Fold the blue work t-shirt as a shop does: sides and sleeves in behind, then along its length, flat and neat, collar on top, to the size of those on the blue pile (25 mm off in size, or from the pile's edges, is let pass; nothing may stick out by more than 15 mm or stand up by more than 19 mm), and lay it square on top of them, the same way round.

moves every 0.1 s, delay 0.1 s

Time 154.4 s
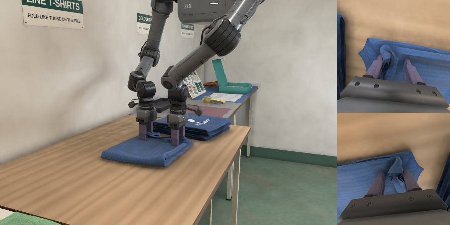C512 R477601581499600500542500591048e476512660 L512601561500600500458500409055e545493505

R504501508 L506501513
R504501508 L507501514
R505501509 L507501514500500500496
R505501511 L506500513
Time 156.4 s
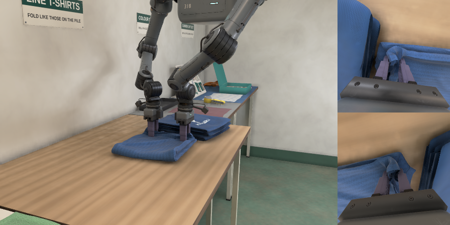C512 R483602595500600500542500591028e473506672 L520602578500600500458499409028e545499514

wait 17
R500500500500500500503
L500500500501500499503
R500500500500500500505 L500500499501500499506
R500500499 L500501498500500500500
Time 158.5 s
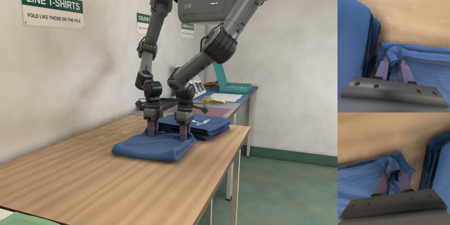C512 R483602595500600500542500591033e473506672 L520602578500600500458500409028e545499514

R500500498500500500503 L500501497500500500511
R499500498 L499500496
R499500498500500500505 L498500496500500500507
R499500498 L499500496
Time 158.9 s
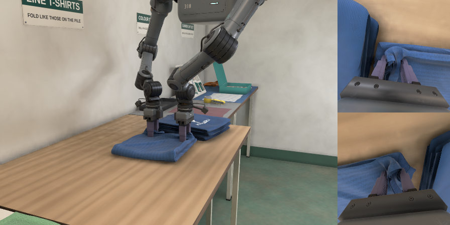C512 R483602594500600500542500591040e473506671 L519602577500600500458500409046e545499513

R499500498500500500504 L499500496500500500507
R499500497 L498500495
R499500497500500500505 L498500495500500500507
R499500498 L498500495
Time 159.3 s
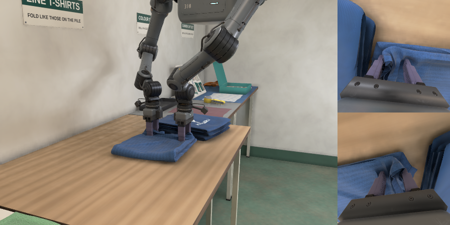C512 R483602593500600500542500591049e473507670 L519602575500600500458500409060e545498512

R499500498500500500504 L498500496500500500506
R499500497 L499500496
R499500497500500500504 L499500495500500500506
L499500496
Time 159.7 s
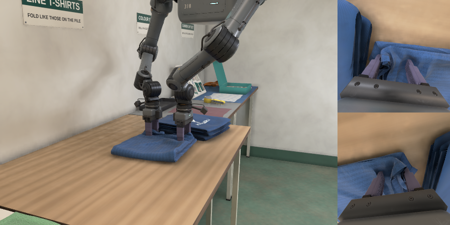C512 R482602592500600500542500591057e474507670 L518602573500600500458500409071e546498511

R500500498 L499500497500500500504
R499500498 L499500497
R499500498500500500504 L499500497
R499500498 L499500497
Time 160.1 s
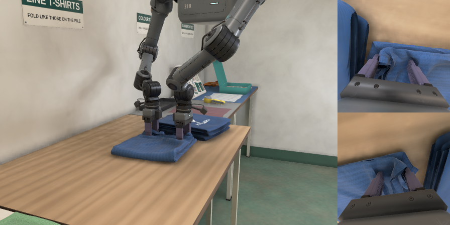C512 R482602591500600500542500591061e474508669 L518602572500600500458500409075e546497510

hold
R500500499
L499500500500500500503
hold
L500500499
hold
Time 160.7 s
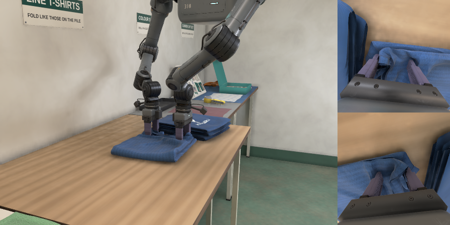C512 R482602591500600500542500591061e474508669 L518602571500600500458500409075e546497510

hold
hold
L500500500
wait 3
R501500501502500499509 L500499501502500499506
R502499503504500498519 L501498502503500498512e499497497
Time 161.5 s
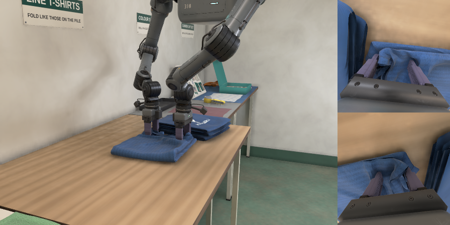C512 R482602591500600501542499591061e475508668 L518601572501600502458502409078e546497509

R503497504504500498500 L501497502504500498500e499497496
R503495506504500498526 L501496504504500498513
R503493505504500498500 L501494502503500499500
R502491503 L501492501502500499500
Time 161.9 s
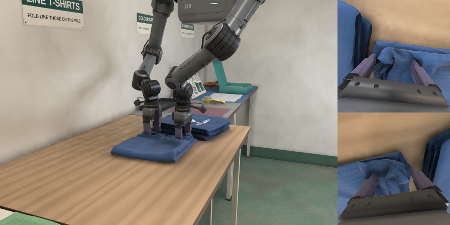C512 R483599593503600507542492591088e482511667 L518599573503600507458507409092e546496508

R501489503 L501489500
R500486503 L500485501
R500483501 L500482500
R501481499499500501503 L500481499498500501500
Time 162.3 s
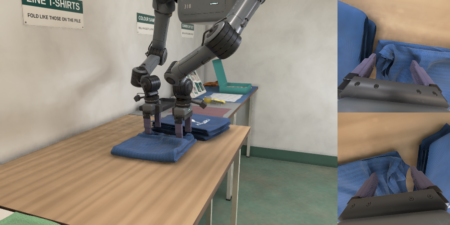C512 R484593594504600507542492591088e489512667 L518593573504600508458509409092e546494505

R500482499497500502500 L500482500497500502500e493494499
R499485501496500502500 L499485502497500502500e492494501
R499488501496500502500 L499489501496500502500
R500492500497500501500 L500492500496500502500
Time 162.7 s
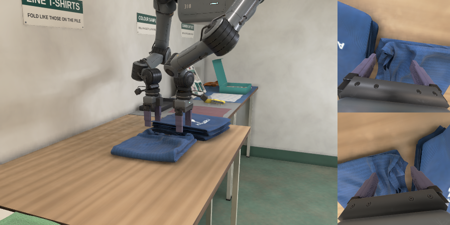C512 R484586594501600502542498591091e489509671 L518586573501600502458502409092e543492505

R501497500498500501500
R501499499 L500499499499500500500
hold
hold
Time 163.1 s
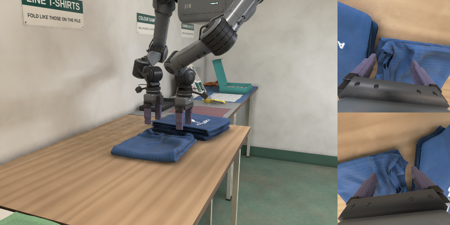C512 R484585594500600500542500591091e487508673 L518585573500600500458500409092e542492506

hold
hold
R497501496500499500497 L499500496
R494501491501499499494 L498501492500499499497
R492501485e524515476 L497501487501499499500
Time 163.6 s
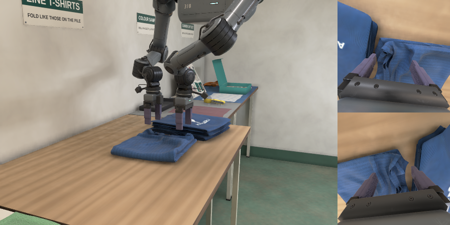C512 R483585594500600500541500591091e487509672 L518585572500600500458500409092e542492506

R492502483502500500490e526514473 L497501485
R490502482502499500500e529514467 L496501483501500500500
R489502479502499499495e527513464 L495501482501499500496
R487502476502499499500e522510463 L495501479501499500500
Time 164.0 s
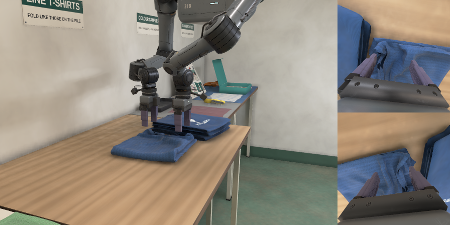C512 R479586585501600503540497591075e502516656 L516586565501600502459502409085e545489500

R486502475502499499495e513508465 L494501478502499499497
R485503474503499500500e503507466 L493501476502499499500
R484502472503500500494e494506465 L493501475502499500497
R483502471502500499500 L493501474
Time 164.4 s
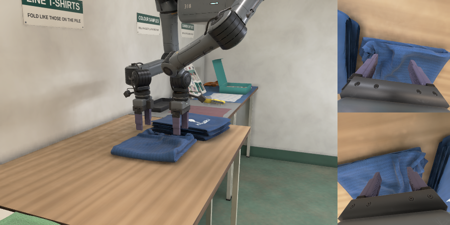C512 R473588574503600507539493592065e505520640 L514586555502600504461505408079e549486493

R483503470502499499494 L493502473501499499497
R483503470503499500500 L493502474502499499500
R483502471503499500494 L493501473502499499497
R484502470502499499500 L493501473502499499500
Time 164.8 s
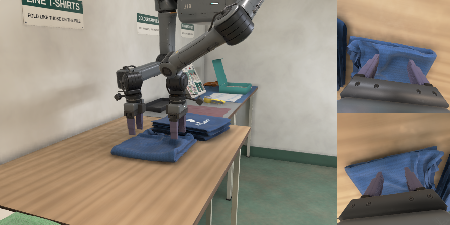C512 R465589561504599511538488592053e496520625 L511587543503600507462507408073e552482488

R484503471502499499495 L493501475502499500500
R484503473502499499500 L494502476501499500500e503492492
R486502475502499499496 L494502477501499499496
R487502477502499499500 L494501479501499499500
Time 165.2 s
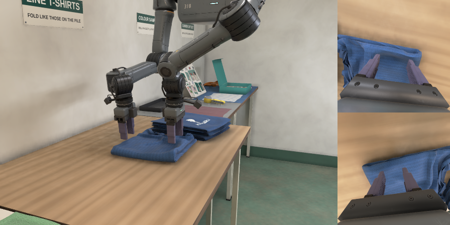C512 R458590548506599514536485592043e485518612 L508588532504600509463510407069e554479485

R488502478502499499497 L495501481501499500500
R489502481 L496501483501499500500
R490501483501500500500 L496500485501500499497
R492501487501500500500 L496500488501500499500
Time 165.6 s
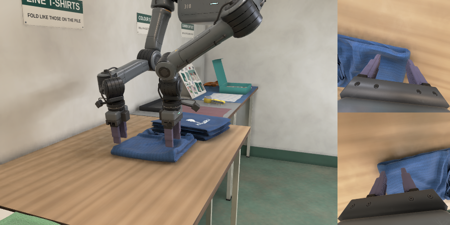C512 R453591539507598517535481592040e477513603 L506588523504599511465512407066e555478483

R494501489501499500500 L497501491
R497501494 L500501495
R499500498500500500497
L500500500
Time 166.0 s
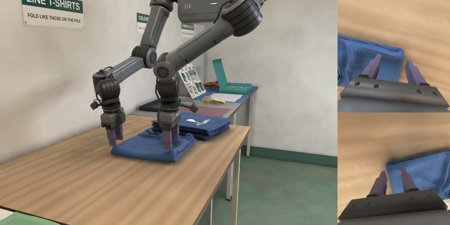C512 R451591535507598519534480592040e474511600 L505588520505599512465513407066e555477483

hold
hold
hold
hold
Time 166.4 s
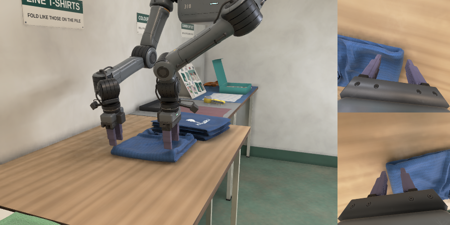C512 R451591535507598519534480592037e474511600 L505588520505599512465513407066e555477483

R500501500 L500502500
R500503500 L500504500
R500505501 L501506501
R500506501 L500507501
R500506500 L500508500
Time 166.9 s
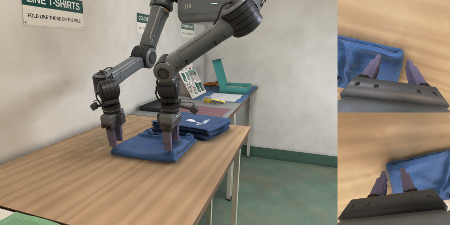C512 R451593535507598519535480592037e473511600 L505590520505599512465513407066e555479484

R499507500 L500509500
R499507500 L501510500
R500508501 L501511500
R500508500 L501511500
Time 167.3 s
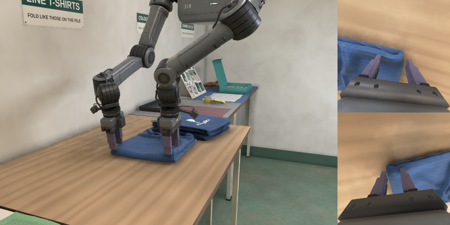C512 R451596535507598519534480592037e471510599 L505594520505599512465513407066e554481486

R499509500 L500510500
R499508500 L500510499
R499507501 L500510500500499500497
R500506500 L501509501
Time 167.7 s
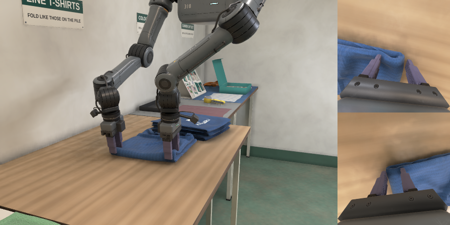C512 R450599535507598519535480592037e470510599 L505598520505599512465513407066e554483488

R500506501 L500507500
R500505500 L500506499
R500504500 L500505500e497500502
hold
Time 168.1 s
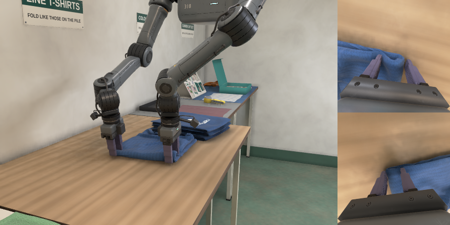C512 R450602535507598519534480592037e469509598 L505602520505599512465513407063e554485489

L500500500500500500496
L500500499501500500500
L499500498501500500495
L499500498501500500500
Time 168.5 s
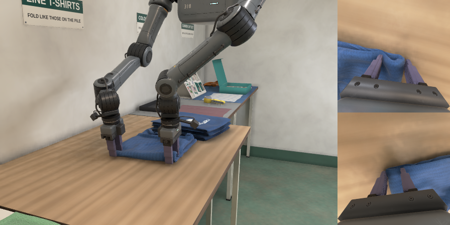C512 R450602536507598519534480592037e469509598 L505602520505599513466514407054e553484489

L499500498501500500495
L500501497501500499500
L499500497502500499495
L499500498
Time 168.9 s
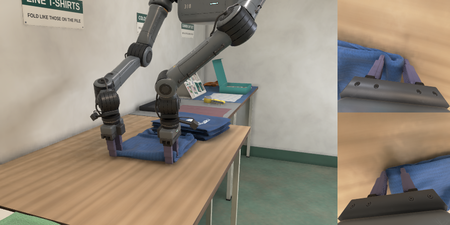C512 R450602536507598519534480592037e469509598 L505603519506599515466516407044e553484490

R500500500500500500497 L499500498502500500495
R500500500501500499500 L499500498502500499500
R500500499502500499493 L499500497502500499494
R500500498502500499500 L499500497502500499500
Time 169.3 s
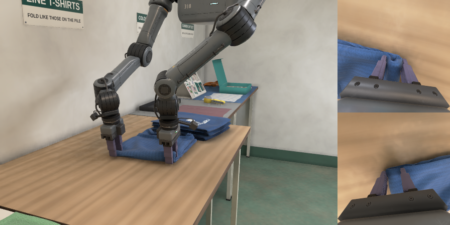C512 R450602535507598520534479592037e469508596 L504602518507598518466519408034e552484490

R500500498502500499494 L500500497502500499495
R499500499503500499500 L499500498503500499500
R499500499503500499496 L499500497503500499495
L499500497503500499500
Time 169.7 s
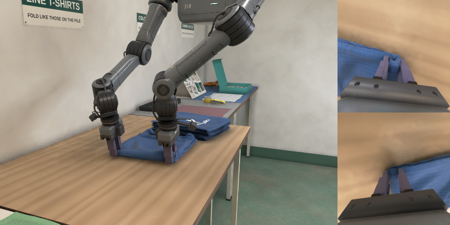C512 R450602535509597524534475591023e468506592 L504602517508597522466523409024e551484490

R500500499500500500495 L499500498502500499494
R500500499 L500499498
R499499498500500500495 L499499497500500500493
L499500496
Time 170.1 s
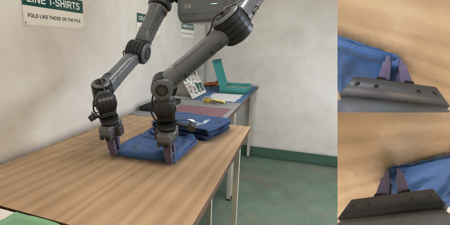C512 R450602534509597524534474591014e468505591 L504602516509597524466526410015e551484491

R499500498500500500495 L499500496500500500492
R499500498
L500499498
R500500499 L500500499
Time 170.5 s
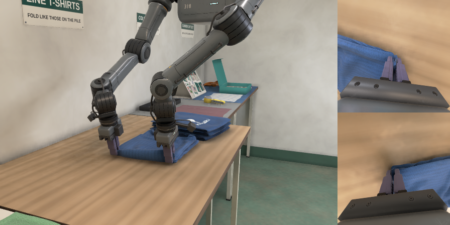C512 R450602534509597524534474590009e467505591 L503602515509596525466526410011e550484491

R500500499500500500497
L500500500500500500505
R500501500 L500500500500500500490
hold
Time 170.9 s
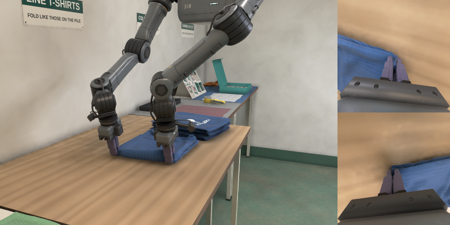C512 R450602533509597524534474590007e467504590 L503602515509596525466526410011e550484491

hold
hold
hold
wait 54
R500498498499500501500 L500498498498500500500
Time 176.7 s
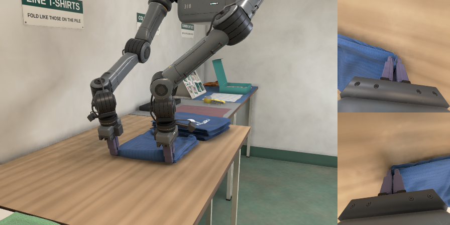C512 R450602533509597524534474590007e467504590 L503602515509596525466526410010e550484491

R499496497498500501500 L499495496497500501500
R498494495497500501500 L498494494497501502500
R497493494496500502500 L498493494497500501500
R498492493496500502500 L498492494496500501500
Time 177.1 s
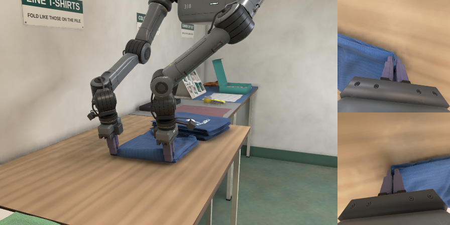C512 R449600532508598521534478591007e468506593 L503600513508597521466522409010e552482488

R498492494496500501500 L497492495496500502500
R497491492496500501500 L497491493495500502500
R497490492495500502500 L497490492495500502500
R497489492495500502500 L496489492495500502500
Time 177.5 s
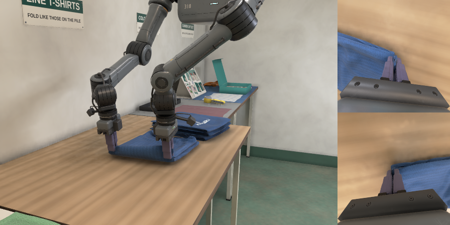C512 R448596528505599514534485593007e468508596 L501596510505599514465515407010e553479486

R498489493495500502500 L496489492495500502500
R497488492494500502500 L496488490494500502500
R497488492494501502500 L496487490493500502500e499489494
R497487493494501502500 L495487490493501502500
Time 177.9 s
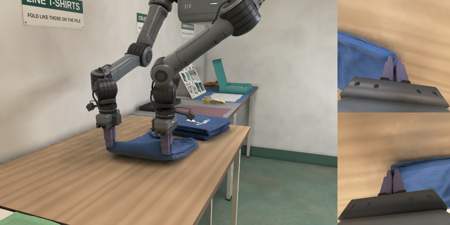C512 R447591525502600506535494593007e469510600 L500591506502600506465506407010e554475483

R497486494494501503500 L494487489494502503500
R498487495494503503500 L494486488495503503500
R498487495495505503500 L494486487495504503500
R497486495495506503500 L493486487495505503500
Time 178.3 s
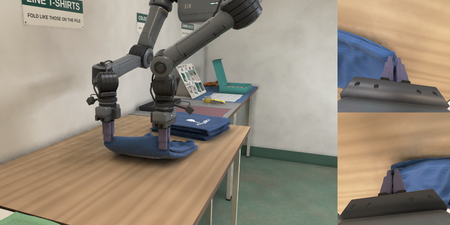C512 R446585523498600497538504592007e471512604 L497584501498600497462497408010e554471480

R498485495495505503500 L492485486494506503500
R498486496495505503500 L492486486494506503500
R497486496494506503500 L491486485494506503500
R497485496494507504500 L491485485494506504500
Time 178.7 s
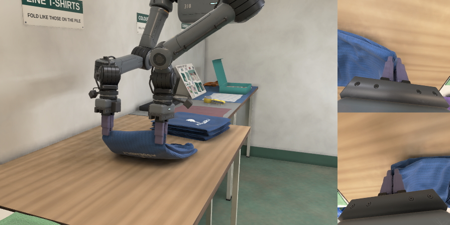C512 R445578521493599489546513588007e472514608 L494578495493599489454487412010e555466478

R498485497494506504500 L490484484494506504500
R498484496494506503500 L491485484494506503500e499486495
R497484497494506503500 L489484485494507503500e499485495
R496484497494507504500 L489483485494507504500e502485494
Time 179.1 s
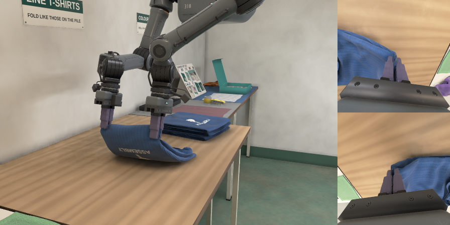C512 R444571519486597481553523581007e472515613 L490571488486597481447477418009e555460475

R497483496494507504500 L490482485494507504500e504487494
R497482495494506504500 L490481484494507504500e503487495
R496481495494506504500 L489481485494506504500
R495480494494505504500 L489480486494505504500
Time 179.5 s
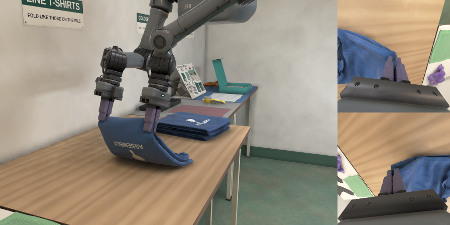C512 R442563517478594474559534573007e469515617 L485563482478594474441466427009e556454473

R494479493494503504500 L490479487494503505500
R493477492494501505500 L490477487493501506500
R492476491493501506500 L490476488493500506500
R491475489493500506500 L490475489493500505500
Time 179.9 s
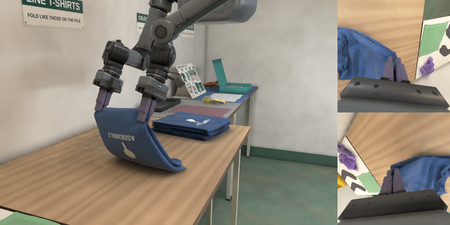C512 R440554514470590467559545567007e464513620 L481553476470589466441455433009e559450471

R490475488494500505500 L490475489493500505500
R489474488494500505500 L490475489494500506500e502487498
R489475488494500506500 L491475490494500506500e502485497
R488475488494500506500 L491474491494501505500
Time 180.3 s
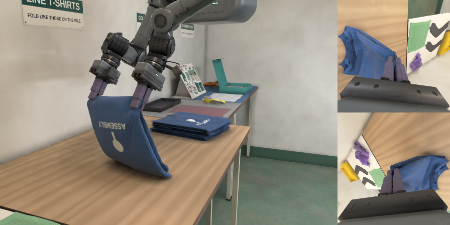C512 R435542509463583458555556562007e457509619 L476542471463583458445444438009e560444470

R489475489494500505500 L490475490494500505500
R490476489494500505500 L491476490494500505500
R491477490494500505500 L491477490494500505500
R491478491495500504500 L492478490495500505500
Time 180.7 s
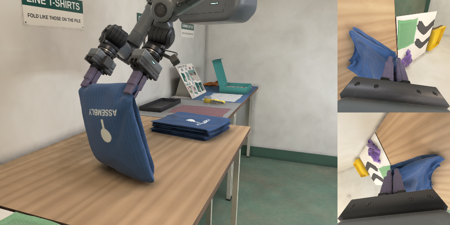C512 R430532504457576451550565557007e449505618 L472531467457576451450435443009e561440469

R492479491496500504500 L492479491495500504500
R493479490496500504500 L492480491496500504500e500488500
R492480491496500503500 L492481492496500503500e499490500
R492481492496500503500 L493481492496500503500e501492500
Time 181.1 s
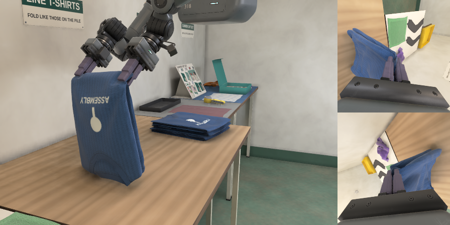C512 R427523500453570447546571553007e446502617 L469523463453570447454429447009e561436469

R493482493496500503500 L494482493497500503500
R494483493497500503500 L493483493497500503500
R494484493497500503500 L493484493497500503500
R494485494497500502500 L494485494497500503500
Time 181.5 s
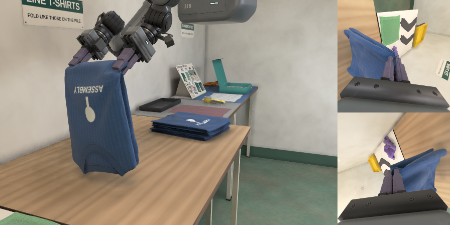C512 R424515497450565443543576549007e442498615 L466515460450566443457425451009e562433468

R494486494497500502500 L495486494497500503500
R496487494497500502500 L495487494497500502500
R495488495498500502500 L495487494497500502500
R495489496498500502500 L496488495497500502500
